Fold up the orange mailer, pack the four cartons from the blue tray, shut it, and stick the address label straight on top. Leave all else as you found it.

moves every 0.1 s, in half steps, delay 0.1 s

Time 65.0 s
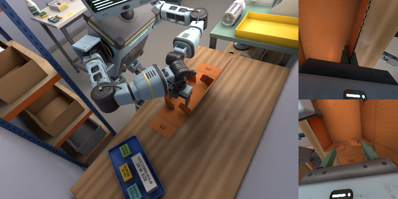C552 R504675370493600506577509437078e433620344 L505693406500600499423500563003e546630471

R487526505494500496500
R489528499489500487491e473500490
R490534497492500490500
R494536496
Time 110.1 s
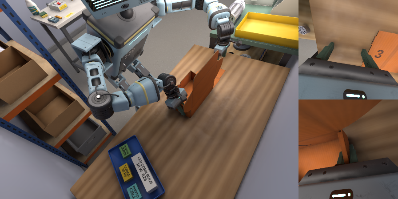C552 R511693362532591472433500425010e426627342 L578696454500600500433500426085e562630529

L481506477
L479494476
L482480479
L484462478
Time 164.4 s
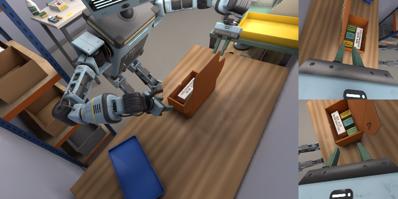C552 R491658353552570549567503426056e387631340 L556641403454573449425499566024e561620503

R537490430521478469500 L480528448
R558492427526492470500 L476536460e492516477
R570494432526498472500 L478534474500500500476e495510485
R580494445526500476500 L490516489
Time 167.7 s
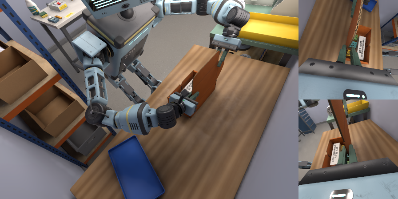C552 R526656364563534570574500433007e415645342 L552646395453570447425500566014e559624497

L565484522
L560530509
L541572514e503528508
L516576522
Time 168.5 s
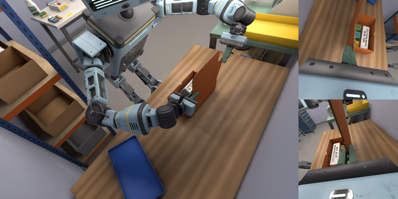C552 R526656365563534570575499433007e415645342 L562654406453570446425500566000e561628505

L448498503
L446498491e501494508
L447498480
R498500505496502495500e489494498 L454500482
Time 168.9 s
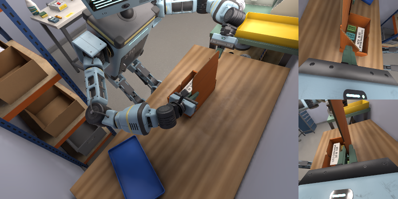C552 R526655364563534570575500433007e415645342 L550654405453571447425500566000e562627509

R489502512483502482500 L461506498
R479504520473502471500 L465516516
R475508526466502463500 L468524524
R473514526463500460500 L472530522
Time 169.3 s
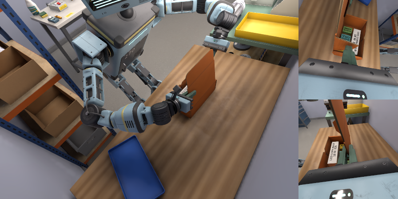C552 R522656367569533565572479434007e409645342 L543656407453570447425500566000e562628511

R475518526463500460500e444518504 L474534522
R475522526463498460500e449518507 L475536519
R476526523465498459500e453526512 L481540517
R478528522466498461500 L484540514
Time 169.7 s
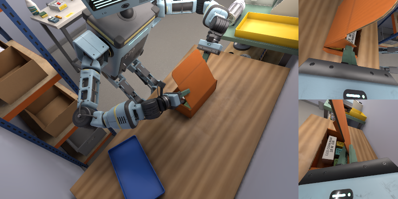C552 R516660373579527555557436448007e395651343 L537665412453570447425499566000e562633518

R483528518469498464500 L487540511
R487524513476498472500 L489532506
R494514506488500485500 L494516502
hold
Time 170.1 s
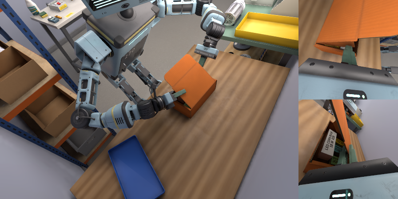C552 R513665376584520550542418462007e389656346 L535671414453570447425499566000e562636520

hold
L512464515504498492540e505468513
L521428531511496482500e507432514
L512410528521492468500
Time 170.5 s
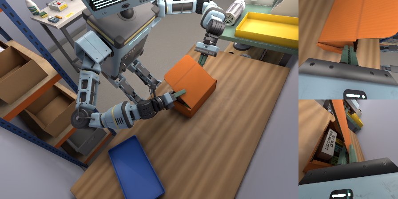C552 R513665376584520550542418462007e389657346 L537663417458575449424502565018e563629522

L496412514527490457540
L484416497529490454538
L478428484525490456500
L465454459519494462500
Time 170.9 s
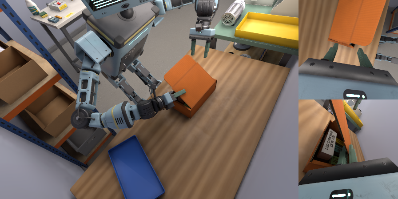C552 R513665376584520550542418462007e389657346 L535646418490592463422516560070e561608511

L452478434515496470500e461434391
L445492420514498472500
L442494416512498473500
L442498418510498473500
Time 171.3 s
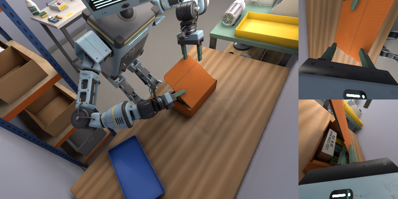C552 R513665376584520550542418462007e389656346 L524642402513595473426527561070e550596486

L444498422508498474500
L442510448505498484500e439486426
L444526477501500496506e466496461
L461542498
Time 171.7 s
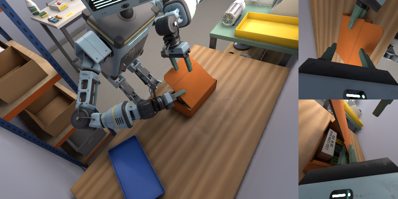C552 R513665376584520550542418462007e389657346 L512645390525594477429534561073e537593469

L479554507500500500507
L488566508
L494574502500500500495
L508570493
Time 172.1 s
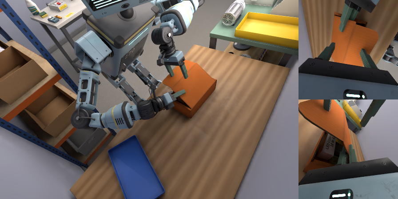C552 R513666376584520551542417463007e389657346 L509655391526594477429534561077e537597468

L519558483499502503488e506530494
L523546481
L525532481500500500500
L515520488
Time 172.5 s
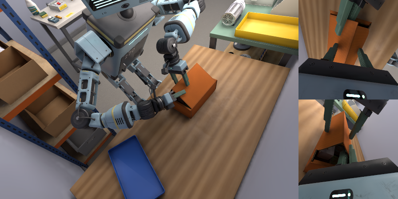C552 R513665376584520550542418462007e389657346 L512666388524594477429533562062e539603466

hold
hold
hold
L513506494500504500497
L519508487500508500496
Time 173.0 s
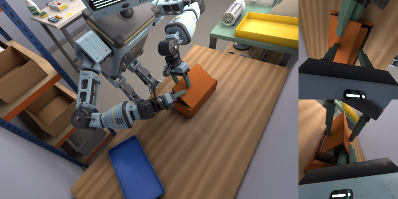C552 R513665376584520550542418462007e389657346 L513667387525594477429534562062e538604465

R499500503499498498500 L513510494
R497504503496498495500 L503512501499502498503
R496506506495498491500 L499512504
R496508506494498489500 L499512504
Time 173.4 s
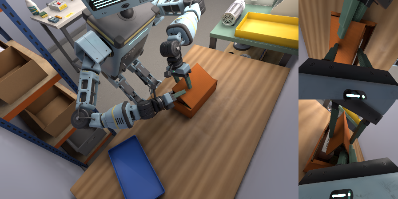C552 R513666376585519550540416464007e389658347 L514668386524594476432534565062e539606465

R496504506496498493500
R497502503
L503504501
hold
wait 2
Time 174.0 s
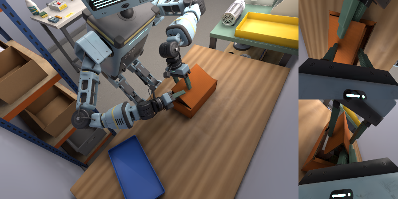C552 R513667376585518549537413467007e388659348 L514669386525594476432535565062e539606465

R499500503502500499521 L503504501
R496500499502498499529 L503506501
R479502482
R462504462502500499512e463492504 L501506502501500502503
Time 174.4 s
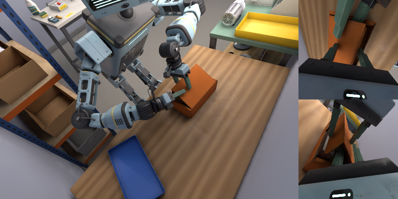C552 R511667375585517550537413467036e386659348 L514669386525594476432535565062e539606465

R459498455506500506500
R465492455513500514500 L499508504501500502505
R472488455514500516500 L498510505501500504500
R469488452515502518500 L494512508504500505506
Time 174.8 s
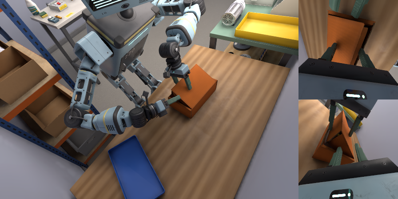C552 R503666365584520551544420460040e379654348 L513670387524594476432534565069e539607466

R457488436508516523500 L491514511510500509500
R445490420502528529500 L489516512513500513507
R440490411498534532500e443416500 L487514513517500518500
R439492409496536533500e447418506 L489512512518500521503
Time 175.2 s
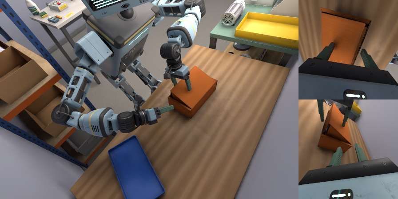C552 R491663348586536537551431449040e369640347 L511672389516597483429523567083e540609465

R439492407496536533500 L491514510518500521500
R439492409498534532500 L492516509517500518500
R439490407498536532500 L494514508512500511500
R439490407498536532500 L496514506
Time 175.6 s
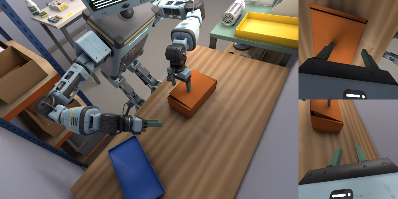C552 R479661330582555516552441438040e362630349 L510675390506600493428509568086e539612464

R442492406496534531500 L497510503
R446496404492530526500 L499506503501500502503
R456502401485524518500
R467506397476516510500
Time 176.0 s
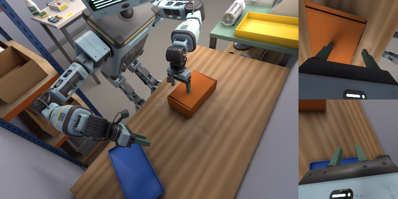C552 R467660309570571495547449428040e360627350 L509676391505600494428507569089e539614464

R477512396470508504500
R483516394466504499500
R484518391463502496500
R483518389463502496500e518512492
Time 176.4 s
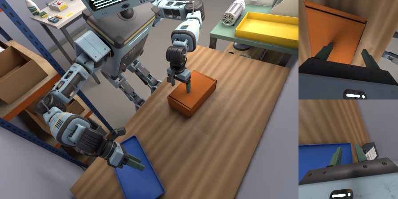C552 R461663283568568472543432441040e363630348 L509676391505600494428507569089e539614464

R486518391463502496500e526518489
R486516391463502496500 Le501496502
R487518399465502497500
R489514413469502496500
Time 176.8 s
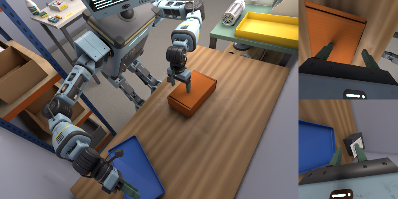C552 R457667260569557454541418460040e370636345 L509676391505600494428507569089e539613464

R493510441478502497500
R497506467487502498500
R499502485494500500500
hold
